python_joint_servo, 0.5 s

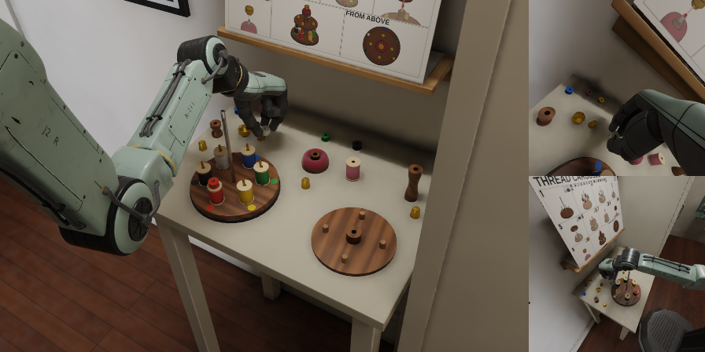R joints -30 10 89 -20 -67 27, 596 238 76, 2 -8 -100, 100 8 1, 12, tips 20 41 149, 30 70 149, 8 73 150, -13 52 68. Torso joints 787. Camera 41 -454 800, 44 56 -70, 73 -67 -8
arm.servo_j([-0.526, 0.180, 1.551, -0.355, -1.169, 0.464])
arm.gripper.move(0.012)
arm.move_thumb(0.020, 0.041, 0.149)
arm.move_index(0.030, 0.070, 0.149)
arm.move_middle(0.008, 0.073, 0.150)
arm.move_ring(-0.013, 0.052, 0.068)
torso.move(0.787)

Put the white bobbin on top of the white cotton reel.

arm.servo_j([-0.725, 0.070, 1.815, -0.487, -1.443, 0.633])
arm.gripper.move(0.000)
arm.move_thumb(0.019, 0.050, 0.146)
arm.move_index(0.030, 0.067, 0.149)
arm.move_middle(0.008, 0.067, 0.148)
arm.move_ring(-0.014, 0.051, 0.067)
